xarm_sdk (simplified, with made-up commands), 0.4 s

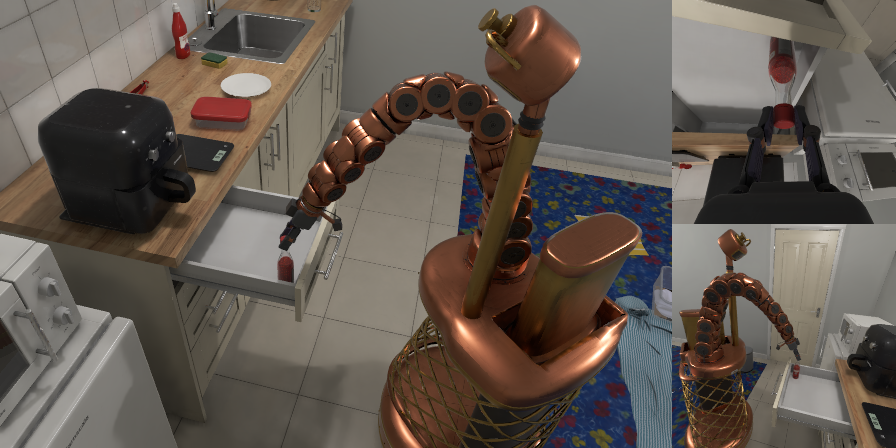R 365 497 180, 22 42 -88, -86 51 3, 26. Camera -555 940 1150, 62 -41 -67, -52 -85 4
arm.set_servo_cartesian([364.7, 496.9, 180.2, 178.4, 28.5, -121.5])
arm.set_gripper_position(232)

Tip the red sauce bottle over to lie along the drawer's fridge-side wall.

arm.set_servo_cartesian([337.3, 505.6, 179.2, 177.8, 28.5, -120.3])
arm.set_gripper_position(159)
